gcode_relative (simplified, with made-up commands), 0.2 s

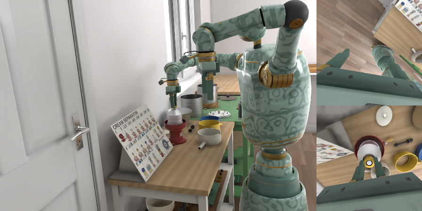R 496 -266 229, 0 0 -100, -41 -91 0, 27. L 390 380 424, 0 0 -100, 0 -100 0, 110. Base. Camera 554 1473 662, 2 -97 -24, -100 0 -8

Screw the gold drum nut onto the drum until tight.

T1 G91 G1 X-0.8 Y-0.1 Z0.9 A0.0 B0.0 C0.2 S0.5
